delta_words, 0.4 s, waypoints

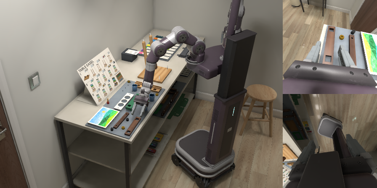R 724 1046 2339, -3 99 -15, 95 -2 -32, 94. L -27 1236 1603, -32 54 -78, -92 1 39, 52. Base. Camera 2112, 0 56 83, 100 0 0

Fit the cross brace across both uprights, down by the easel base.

R right 0 L left 11 down 49 near 12 tipaway 1 ccw 1 B500500500
